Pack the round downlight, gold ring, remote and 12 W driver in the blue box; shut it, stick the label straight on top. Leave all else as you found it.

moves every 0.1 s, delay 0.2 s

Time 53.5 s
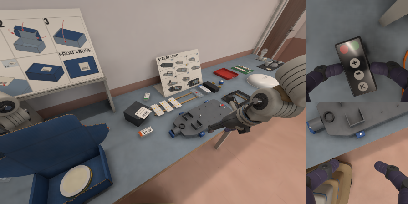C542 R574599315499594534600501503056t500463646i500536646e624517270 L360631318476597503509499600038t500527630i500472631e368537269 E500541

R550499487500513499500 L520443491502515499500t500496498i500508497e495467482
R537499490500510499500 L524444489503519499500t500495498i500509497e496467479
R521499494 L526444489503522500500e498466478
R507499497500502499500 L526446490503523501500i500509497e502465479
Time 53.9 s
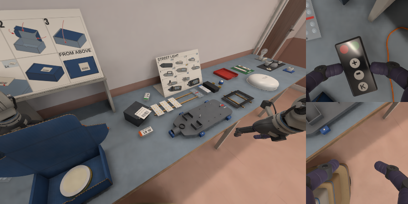C542 R595599310505594534599501484056t500463646i500536646e633522257 L366611316477597508522497598038t500527630i500473631e366528263 E500541

L528445493504525502500e505465479
L529447495505526502500e506469480
L531448498505528503500e507472483
L532452501506529505500e508478488
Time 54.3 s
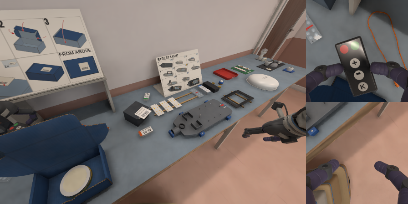C542 R600599309507594533598500479056t500463646i500536646e635524254 L377587313480595523554491584038t500527630i500473631e365514252 E500541

L532458506507529506500
L531464511507528507500
L530470515508528508500
L529474517508527509500
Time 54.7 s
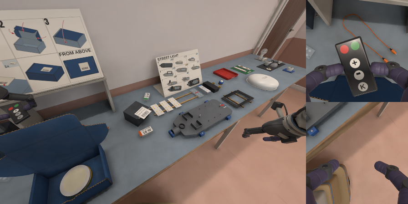C541 R600599309507594533598500479056t500463646i500536646e635524254 L391567314486591539584490553038t500527630i500473631e368505246 E500541

L523481514507521507500
L517486511506516506500e502500507
L510492506504509503500i500508497
L503496502t500497499i500506498
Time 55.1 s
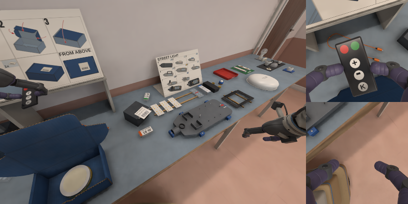C542 R600599309507594533598500479056t500463646i500536646e635524254 L403556321492585553598498518038t500527630i500473631e371500247 E500541

L500498500501501500500i500505498
hold
L500499498
hold
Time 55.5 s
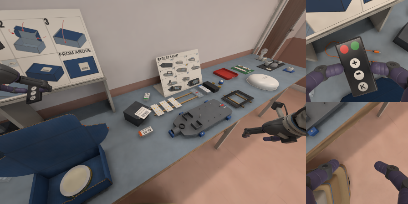C542 R600599309507594533598500479056t500463646i500536646e635524254 L405554323494583556600500510038t500527630i500473631e371500248 E500541

hold
R499499499
hold
hold
R500498499
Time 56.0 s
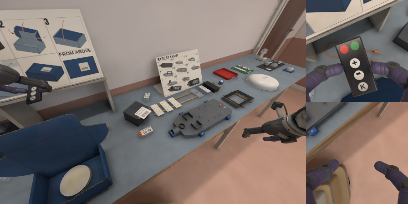C542 R600599309507594533598500479056t500463646i500536646e635524254 L405554323494582556600500509038t500527630i500473631e371500248 E500541

B500500504
B501500511
B501500520
B501501529
B502501538
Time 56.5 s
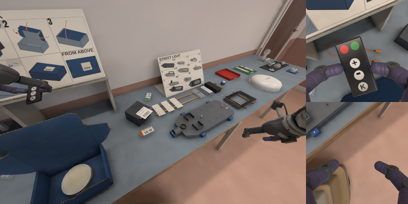C541 R600599309507594534598500479056t500463646i500536646e635524253 L405554323494582556600500509038t500527630i500473631e371500249 E500541

B503501546
B503501554
B503501561
B504501567
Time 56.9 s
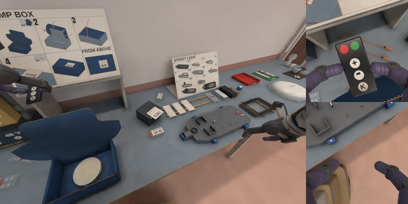C542 R600599309507594533598500479056t500463646i500536646e636524251 L405554323494582556600500509038t500527630i500473631e372500250 E500541

B504501572
B504501576
B504501579
B504502580
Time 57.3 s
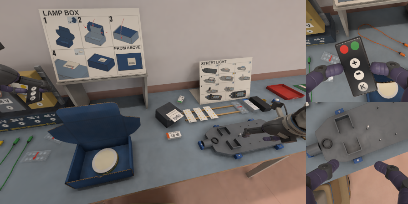C542 R600599309507594533598500479056t500463646i500536646e636524250 L405554323494582556600500509038t500527630i500473631e372500251 E500541

B504502582
B504501582
B505501581
B505501576
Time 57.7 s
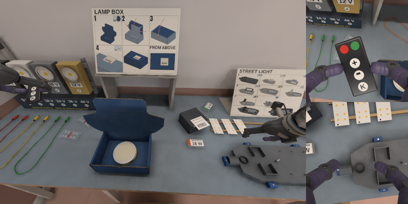C542 R600599309507594533598500479056t500463646i500536646e635524254 L405554323495582556600500509038t500527630i500473631e371501248 E500541

B504501574
B503502570
B503502563
B503501557
